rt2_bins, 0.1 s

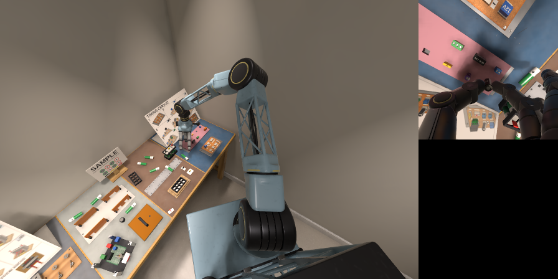R 751 158 85, -7 3 -100, -95 30 8, 10, tips 0 -18 176, 30 104 172, 0 15 178, -30 103 173. Base. Camera 15 184 924, 62 -17 -77, -26 -97 0

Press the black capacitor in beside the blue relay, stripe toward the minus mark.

0 124 114 128 129 126 97 255 128 128 128 128 128 128 128 128 128 128 128 128 128 128 128
